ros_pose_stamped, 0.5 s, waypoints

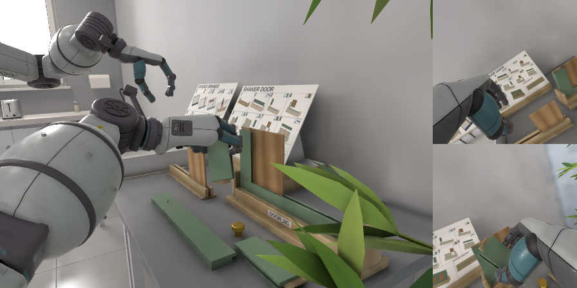R 655 -145 198, 69 50 -52, 67 -71 21, 50, tips 21 22 153, 30 91 154, 5 92 155. L 624 177 317, 27 1 -96, -96 0 -27, 40, tips 21 -28 153, 30 -88 155, 6 -88 154. Base. Camera 347 -731 342, 45 87 -21, 88 -47 -4
right_pose: {position: {x: 0.6548, y: -0.1447, z: 0.1976}, orientation: {x: -0.791, y: -0.368, z: -0.480, w: 0.093}}
right_gripper: {position: 0.0497}
right_thumb: {thumb_x: 0.0209, thumb_y: 0.0217, thumb_z: 0.1531}
right_index: {index_x: 0.0302, index_y: 0.0913, index_z: 0.1541}
right_middle: {middle_x: 0.0054, middle_y: 0.0923, middle_z: 0.1546}
left_pose: {position: {x: 0.6245, y: 0.1774, z: 0.3167}, orientation: {x: -0.702, y: 0.700, z: -0.094, w: 0.098}}
left_gripper: {position: 0.0398}
left_thumb: {thumb_x: 0.0214, thumb_y: -0.0277, thumb_z: 0.1535}
left_index: {index_x: 0.0303, index_y: -0.0880, index_z: 0.1549}
left_middle: {middle_x: 0.0058, middle_y: -0.0878, middle_z: 0.1544}
base: {forward: 0.0000, left: 0.0000, turn_left: 0.000}

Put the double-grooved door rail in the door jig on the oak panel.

right_pose: {position: {x: 0.7342, y: -0.2680, z: 0.1897}, orientation: {x: -0.767, y: -0.102, z: -0.632, w: 0.042}}
right_gripper: {position: 0.0349}
right_thumb: {thumb_x: 0.0217, thumb_y: 0.0378, thumb_z: 0.1504}
right_index: {index_x: 0.0301, index_y: 0.0824, index_z: 0.1525}
right_middle: {middle_x: 0.0056, middle_y: 0.0866, middle_z: 0.1534}
left_pose: {position: {x: 0.6247, y: 0.1778, z: 0.3156}, orientation: {x: -0.702, y: 0.699, z: -0.093, w: 0.098}}
left_gripper: {position: 0.0400}
left_thumb: {thumb_x: 0.0215, thumb_y: -0.0275, thumb_z: 0.1535}
left_index: {index_x: 0.0303, index_y: -0.0881, index_z: 0.1549}
left_middle: {middle_x: 0.0058, middle_y: -0.0879, middle_z: 0.1543}
base: {forward: 0.0000, left: -0.0001, turn_left: 0.000}
